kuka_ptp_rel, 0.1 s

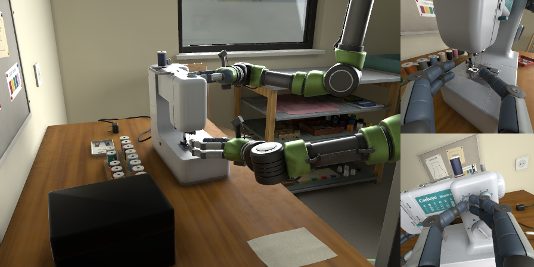R joints 40 -3 97 96 -91 12, 563 -336 242, 98 22 -1, 21 -96 -16, 3, tips 0 -9 144, 12 12 147, -12 11 147. L joints -16 6 70 88 -66 -13, 579 -93 107, 73 -68 -9, -69 -72 -8, 45, tips 0 32 145, 12 -31 146, -12 -31 146. Torso joints 629. Base. Camera 721 726 433, -16 -93 -34, -99 17 0

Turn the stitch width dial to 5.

R: PTP_REL {A1 -0.19, A2 -0.15, A3 -0.48, A4 2.06, A5 0.77, A6 1.82}
R: GRIP(0.0)
R: SET_index({index_x 0.0, index_y -1.0, index_z -1.0})
R: SET_middle({middle_x 0.0, middle_y -1.0, middle_z 0.0})
